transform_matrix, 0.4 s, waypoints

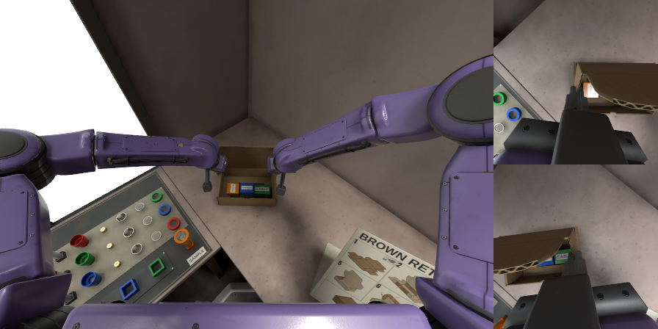R 540 -115 170, 43 0 -90, 3 -100 1, 2. L 547 115 171, 41 -3 -91, -19 -98 -5, 2. Base. Head 0 52. Camera 125 1 736, 62 0 -79, 0 -100 0
right matrix: 0.903 0.029 0.429 0.540 0.032 -0.999 -0.001 -0.115 0.429 0.015 -0.903 0.170; gripper: 0.002
left matrix: 0.893 -0.188 0.409 0.547 -0.193 -0.981 -0.029 0.115 0.407 -0.053 -0.912 0.171; gripper: 0.002
base: 0.000 0.000 0.000
head: 0.001 0.907

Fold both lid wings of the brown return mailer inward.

right matrix: 0.756 -0.074 0.650 0.518 -0.078 -0.997 -0.023 -0.110 0.650 -0.033 -0.759 0.142; gripper: 0.000
left matrix: 0.838 0.047 0.543 0.532 0.053 -0.999 0.003 0.103 0.542 0.026 -0.840 0.156; gripper: 0.000
